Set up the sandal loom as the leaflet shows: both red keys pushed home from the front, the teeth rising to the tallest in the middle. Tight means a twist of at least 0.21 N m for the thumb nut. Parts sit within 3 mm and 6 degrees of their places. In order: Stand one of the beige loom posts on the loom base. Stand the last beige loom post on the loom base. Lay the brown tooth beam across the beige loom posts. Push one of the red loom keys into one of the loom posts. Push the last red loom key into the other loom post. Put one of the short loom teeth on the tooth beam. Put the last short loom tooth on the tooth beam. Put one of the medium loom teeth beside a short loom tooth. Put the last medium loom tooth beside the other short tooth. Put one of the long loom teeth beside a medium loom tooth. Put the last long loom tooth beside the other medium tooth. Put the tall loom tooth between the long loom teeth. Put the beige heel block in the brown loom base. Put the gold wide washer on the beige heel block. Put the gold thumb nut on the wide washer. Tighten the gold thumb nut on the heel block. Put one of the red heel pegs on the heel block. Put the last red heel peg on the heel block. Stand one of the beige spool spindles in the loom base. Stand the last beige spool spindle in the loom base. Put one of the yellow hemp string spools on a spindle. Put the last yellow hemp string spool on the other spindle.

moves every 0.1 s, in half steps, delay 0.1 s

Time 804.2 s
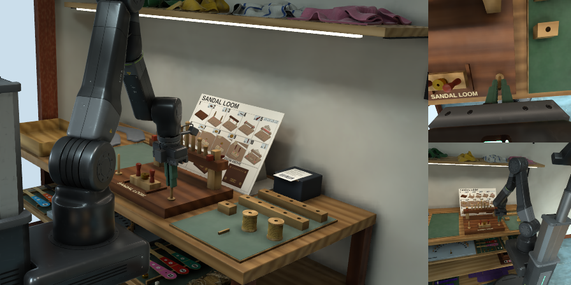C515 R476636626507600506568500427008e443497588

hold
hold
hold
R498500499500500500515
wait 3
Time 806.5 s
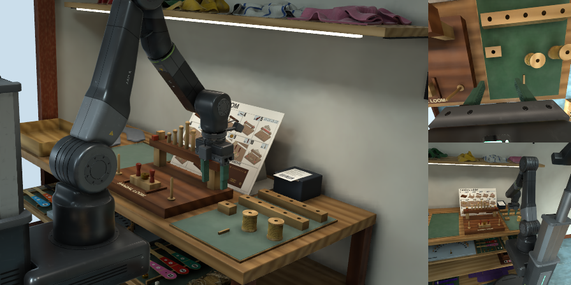C515 R510627605505600506568501427066e458495575

R586518449
R568514459
R549510472
R533506482
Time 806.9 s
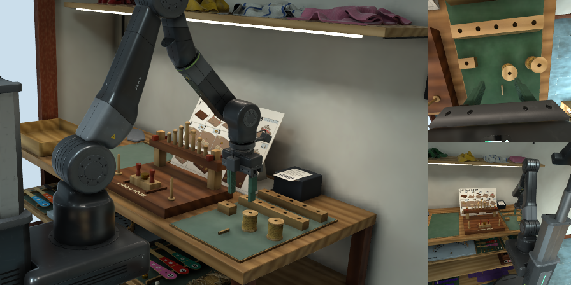C515 R528631595505600506568501427066e471499574

R521504488
R509502492
hold
hold
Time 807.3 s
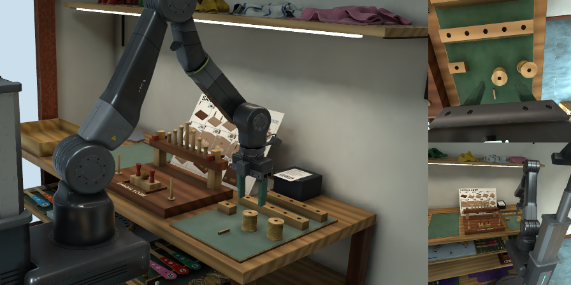C515 R533632592506600506568500427066e475501574

hold
hold
R497498500
hold
R497498500
R497498500
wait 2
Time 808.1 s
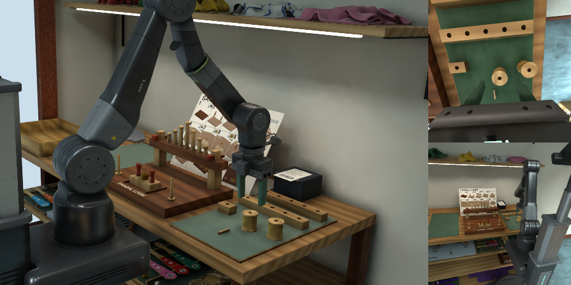C515 R533632593506600506568500427066e474501574

R498518499
R498538499
R498546499
R498540499501500498500
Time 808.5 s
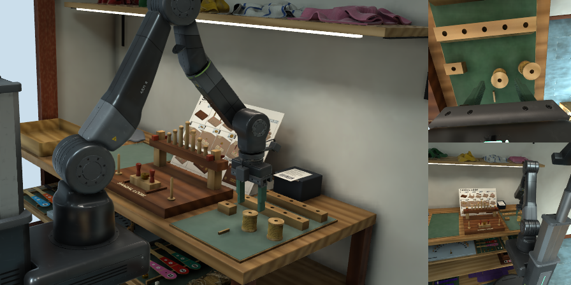C515 R533637593506600506568500427066e477503575

R497530498
R497520498
R497512500
R497506500500500500460
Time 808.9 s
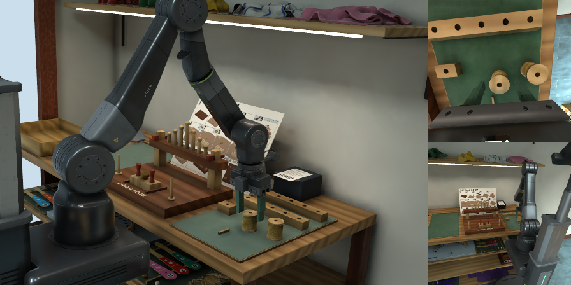C515 R533644592506600506568500427066e481506578

R498502499500500500460
R498500499500500500460
R500500500500500500460
R500500500500500500460
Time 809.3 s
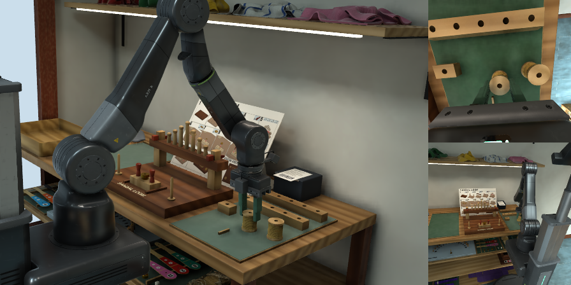C515 R533644593506600506568500427041e482507579

hold
hold
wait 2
R493482502
R485466506
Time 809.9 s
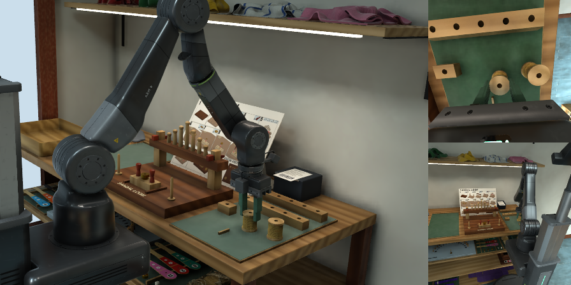C515 R533644593506600506568500427040e482507579

R463454520
R440452533
R422454544
R417456548
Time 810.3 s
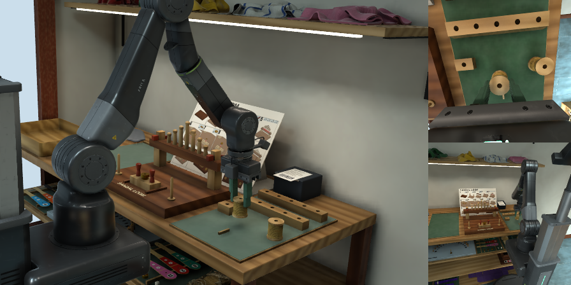C515 R524635598506600506568500427040e472501577

R416458549
R413458550
R413458550
R414458548
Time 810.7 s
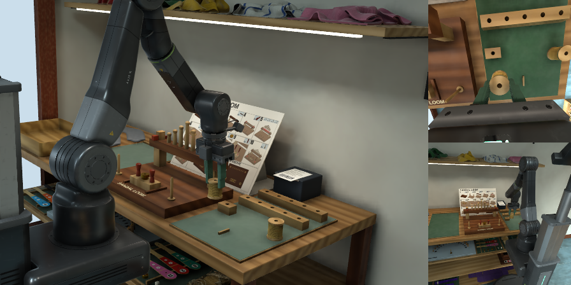C515 R506626609507600506568500427040e456495575

R414460548
R414460551
R416468549
R421478546
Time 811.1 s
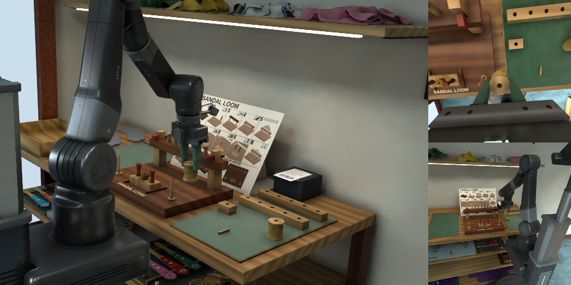C515 R487617619507600506568499427040e443491570

R439494535
R460508523
R480516513
R492516504
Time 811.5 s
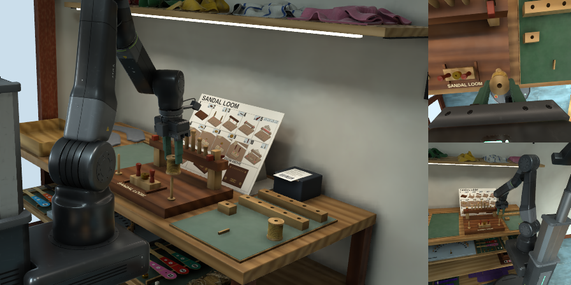C515 R476617626507600506568500427040e438490570

R497510500
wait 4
R501498498
R504500498
hold
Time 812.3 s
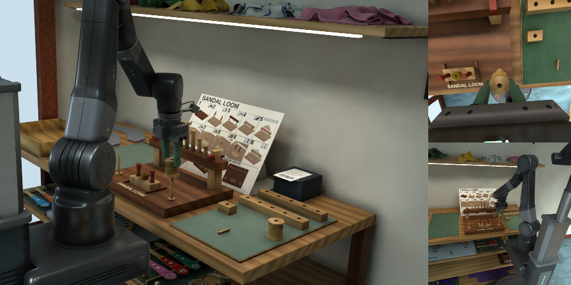C515 R475619626506600506568500427040e438491572

hold
R498498499
hold
hold
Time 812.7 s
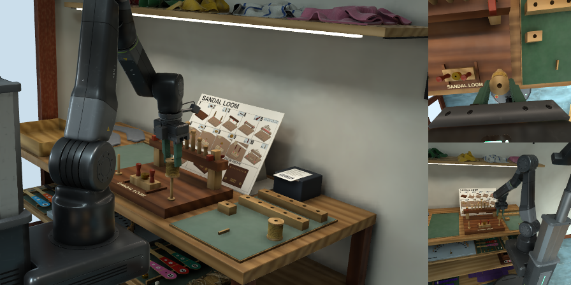C515 R476619626506600506568500427040e438491572

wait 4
R501500498
R500504497
R498508499
R498510499
R500510500502500501500
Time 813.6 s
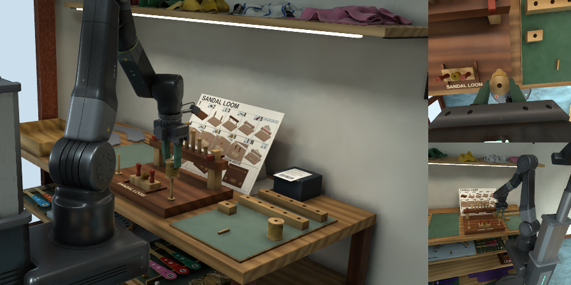C515 R476620626506600506568500427040e438491573

R501510498
R500512497
R498510499
R500510500
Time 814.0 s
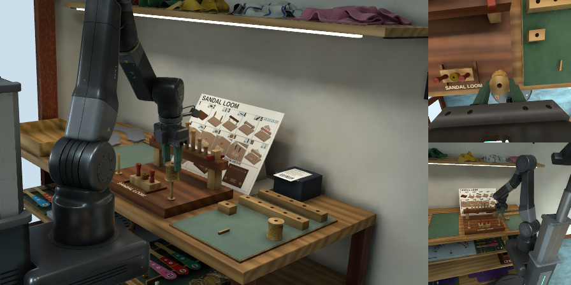C515 R476623626506600506568501427040e439492576

R501510498
R501510498
R498510499
R498510499
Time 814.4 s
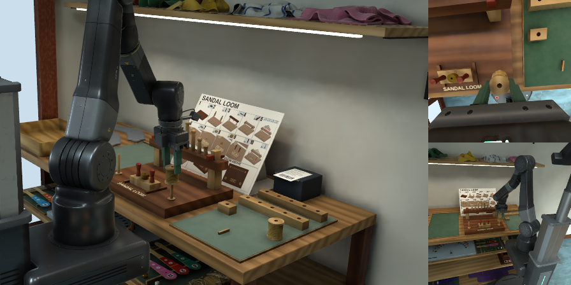C515 R476625626506600506568501427040e440492577

R500510500
R501510498
R501510498
R498510499
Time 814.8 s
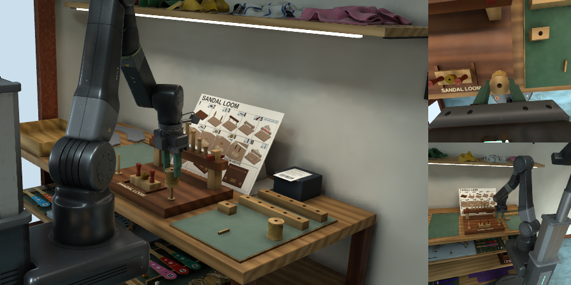C515 R476627626506600506568501427040e441493580

R498510499
R500510497
R501510498
R500510500
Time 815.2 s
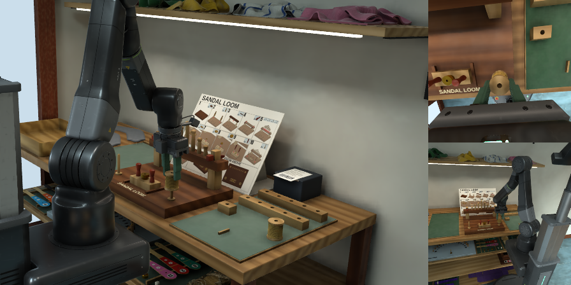C515 R476630626506600506568501427040e442494582

R498510499
R500510497
R500510497
R500510500
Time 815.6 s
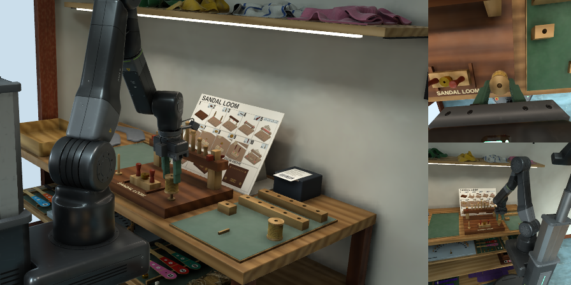C515 R476632626506600506568501427040e442495584

R500510500
R500510497
R500510497
R500510500
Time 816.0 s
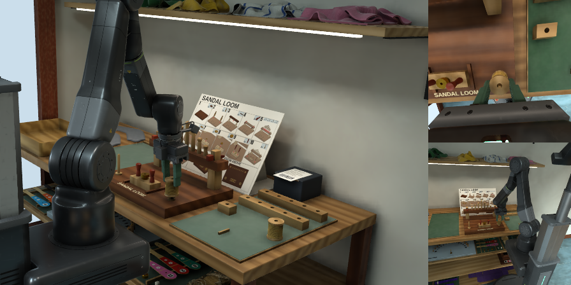C515 R476635626506600506568501427040e443496586

R500510500
R498508499
R500508497
R501508498
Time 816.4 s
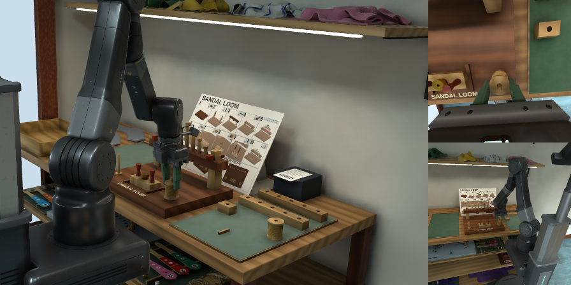C515 R476637626506600506568501427040e444497589

R500498497
hold
R500500500
hold
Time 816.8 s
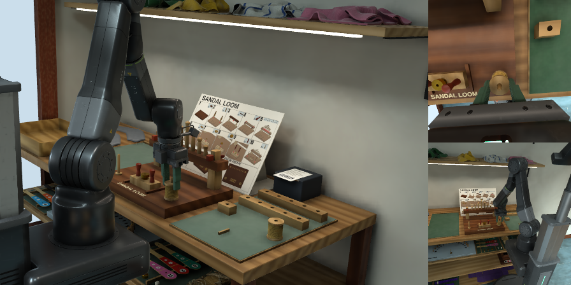C515 R476637626506600507568501427040e444497589

hold
hold
R501500498500500500518
hold
hold
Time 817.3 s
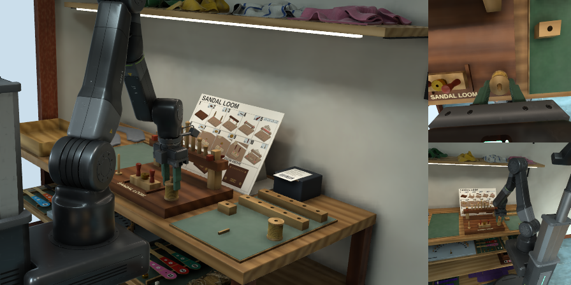C515 R476637626506600506568501427041e444497589

hold
R498498499
R497484498
R498462496
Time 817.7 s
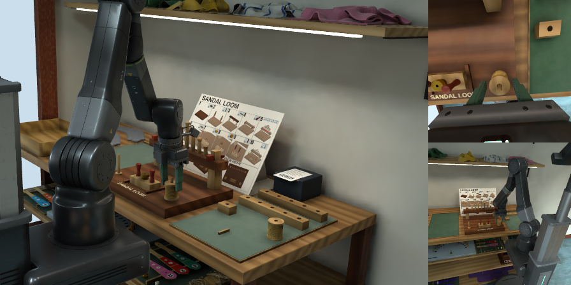C515 R476637626506600506568501427058e444497589

R500446493501500498500
R506440489501500498508
R528452476501500498500
R557468460502500497500
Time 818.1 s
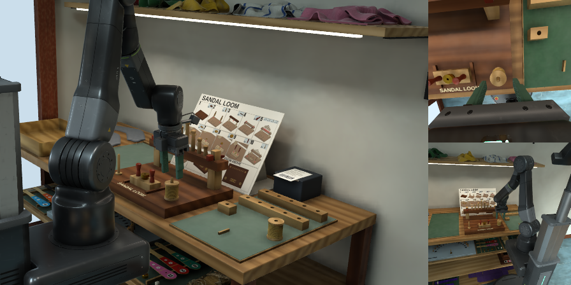C515 R477626625507600507568501427059e441493579

R578486449502500497500
R586498445504500495500
R592508444504500495500
R592512444505500494500
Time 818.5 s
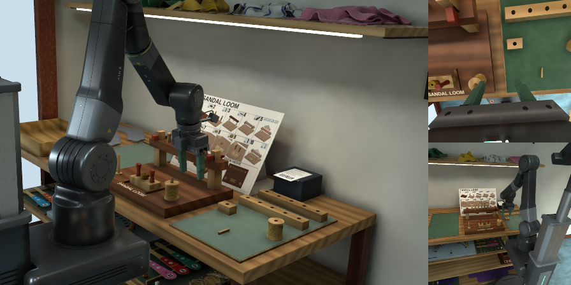C515 R493623614509599510568501427066e445491572

R592514444503500492500
R592514444503500492500
R592514444503500492500
R592514444503500492500
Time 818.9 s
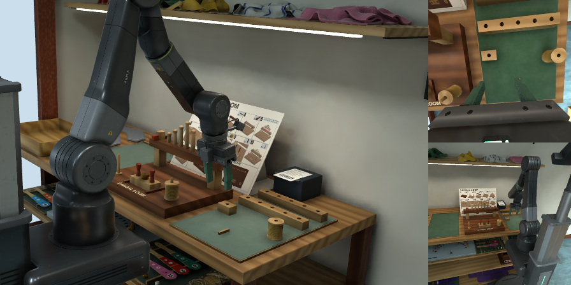C515 R513626602513598513568501427066e455493571

R592514444505500494500
R592514444505500494500
R592512444502502494500
R588512446502502494500
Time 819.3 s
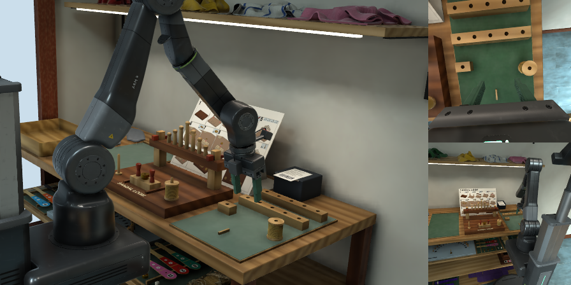C515 R533629591516597517568501427066e468497569

R574510455502500494500
R554508465
R535504476
R522502484
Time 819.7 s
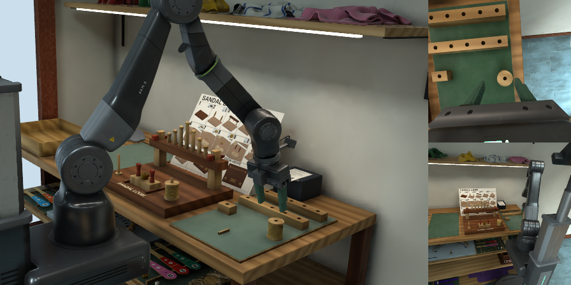C515 R548632582519597518568500427066e479501566

R512500491
hold
hold
hold
hold
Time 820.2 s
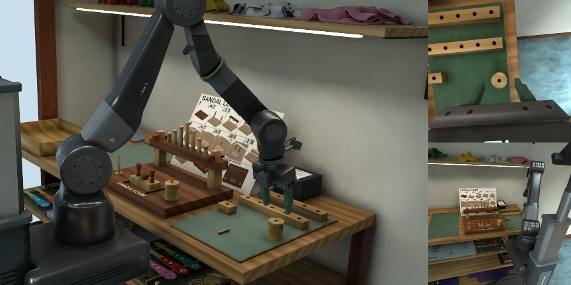C515 R550632581519597517568500427066e481502565

hold
R496498502
hold
hold
hold
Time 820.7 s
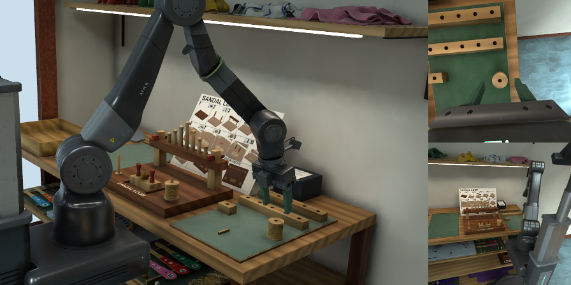C515 R550632581519597517568500427066e481502565

R496518499
R496538499502500501500
R497546500
R498542499
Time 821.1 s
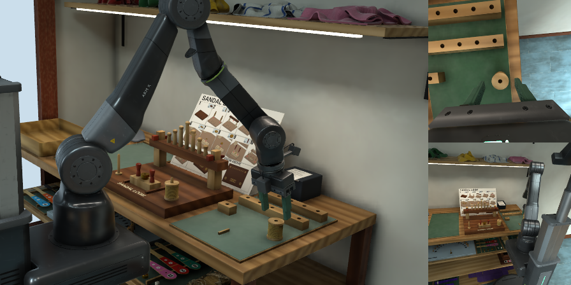C515 R549637581519597518568500427066e484504566

R496532499
R497520500
R497512500
R498506499500502500460
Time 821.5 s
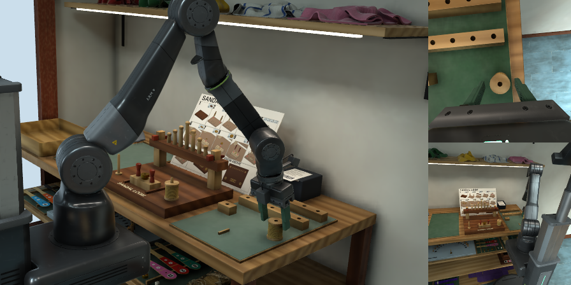C515 R549644581519597518568501427066e489508568

R498502499500502500460
R498500499500500500460
R497500500
R497500500500500500460
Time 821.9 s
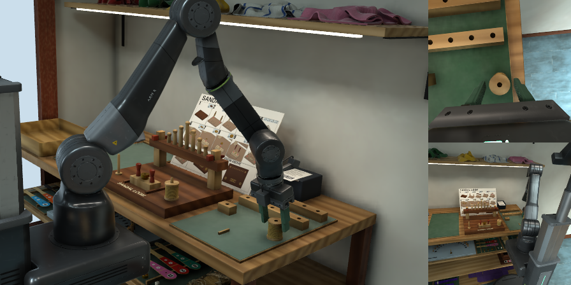C515 R549644581518597518568501426051e490508569

R497498500501500498460
R497498500501500498490
R498498499500500500490
R498498499500500500490
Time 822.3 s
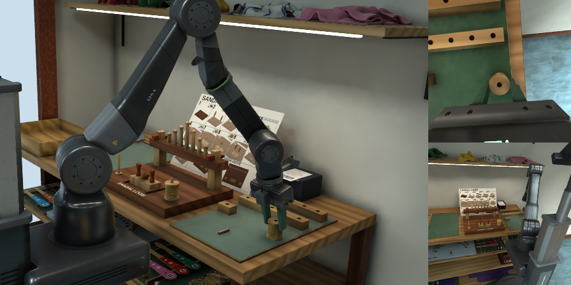C515 R549644581519596518568501426042e490508568

R498498499500500500500
R497498500
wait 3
R493482502
R486464509
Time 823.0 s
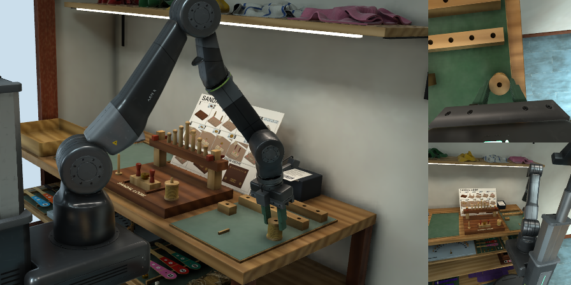C515 R549645581519597518568501426042e490508569

R463456530
R438460549
R423464560
R417466565
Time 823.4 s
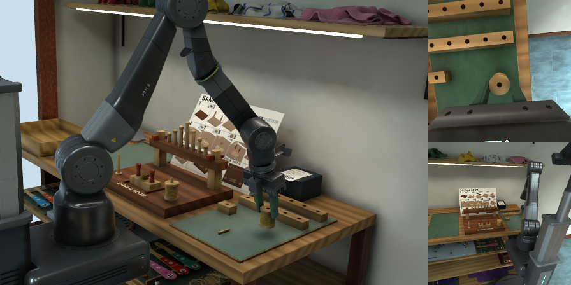C515 R540636588519597518568500426042e476501571

R415468567
R415468567
R415468567
R416468569
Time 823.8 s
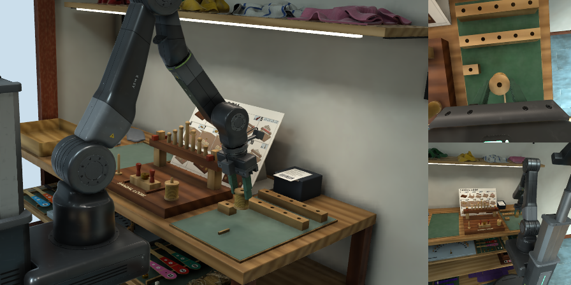C515 R525630601519597518568500426042e464496573

R416470569
R415472567
R415474567
R414476568
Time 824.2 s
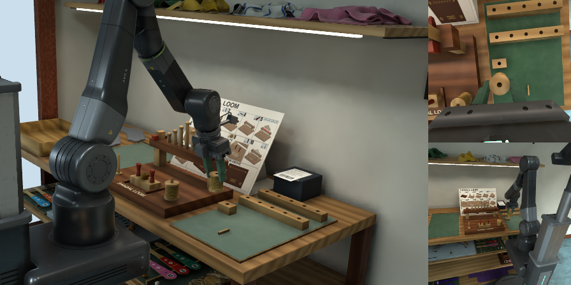C515 R507624615519597518568500426042e450493573

R415478571
R414480568
R416484569
R415486571
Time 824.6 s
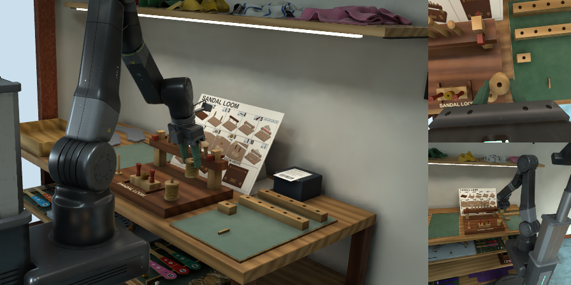C515 R488619630520596518567500426042e441491573

R415488571
R413490570
R413492570
R415494571
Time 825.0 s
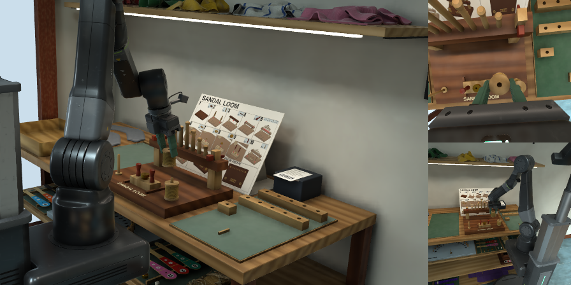C515 R470616645520596518567500426042e434492577

R415496571
R415496571
R415498571
R416498569
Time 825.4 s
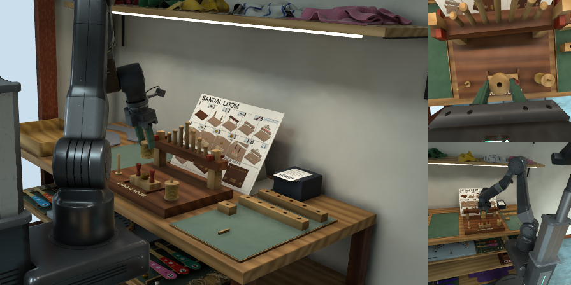C515 R451615660520596518568500426042e427494585

R417500568
R422502561
R440506547
R462508531
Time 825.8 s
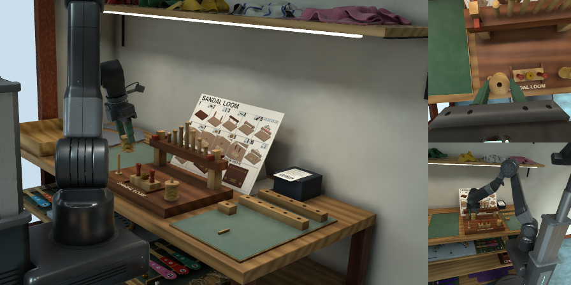C515 R433616674519596518568500426042e420499594

R478510519
R490512507
R496506502
hold
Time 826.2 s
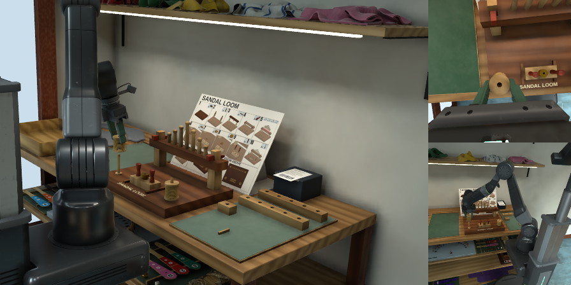C515 R427618680519597518568500426042e417502599

hold
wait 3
R502500497
R504500495
hold
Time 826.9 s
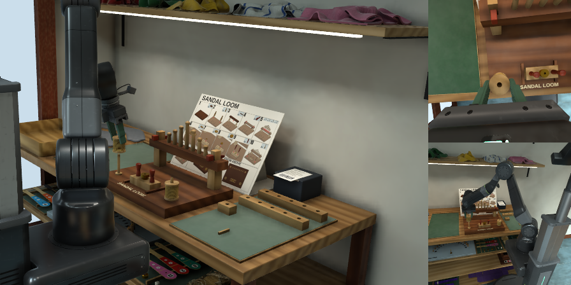C515 R427618679519597518568500426042e417502599

hold
R501498498
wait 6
R498500496
R496502495
R498506496499500502500
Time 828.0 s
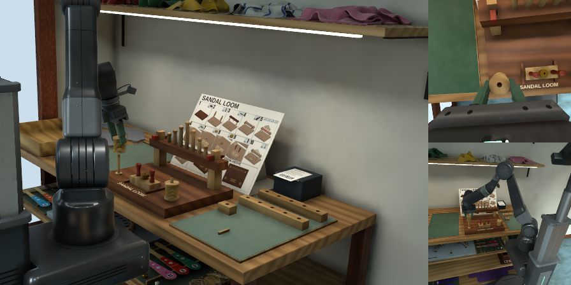C515 R427619679519597518568500426042e417502599

R500508497
R501510498
R501508498
R501508498
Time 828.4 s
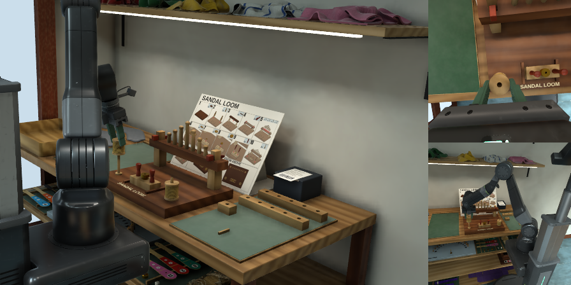C515 R426620679518597517568500426042e416503600

R500510497
R500510497
R501510498
R501510498
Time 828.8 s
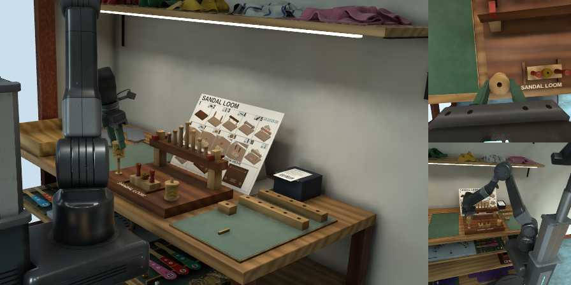C515 R426623679518597517568500426042e416503601

R501510498
R500508497
R500508497
R501508498
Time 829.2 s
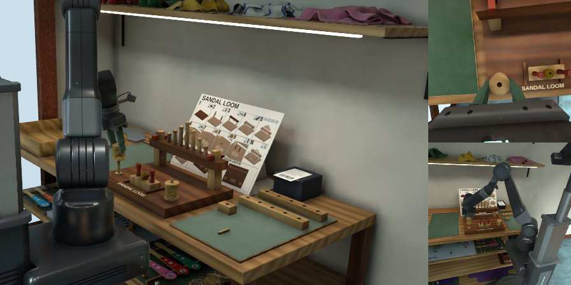C515 R426625679518597517568500426042e416504603

R501510498
R501510498
R501510498
R501508498
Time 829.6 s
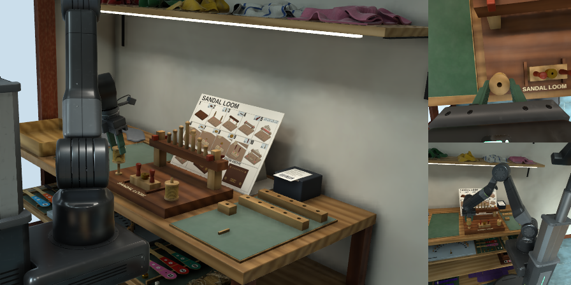C515 R426628679518597517568500426042e415505604

R500508497
R500510497
R501510498
R501510498
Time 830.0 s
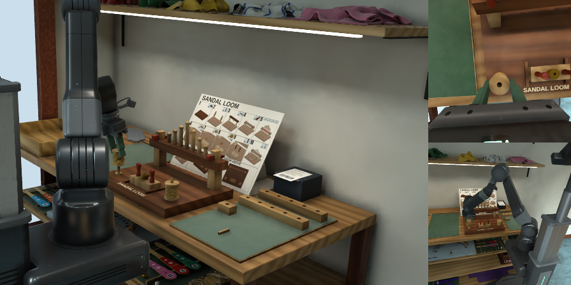C515 R426630679518597517568500426042e415506606

R501508498
R500508497
R500510497
R500510497
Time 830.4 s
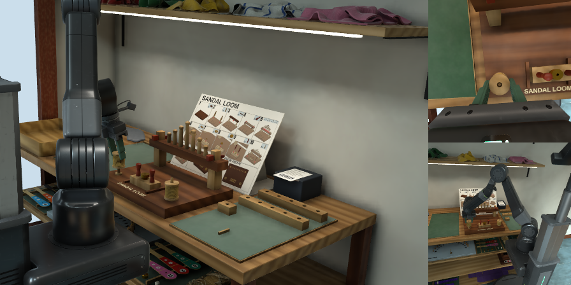C515 R426632679518597517568500426042e415507607

R501510498
R501510498
R501510498
R501508498
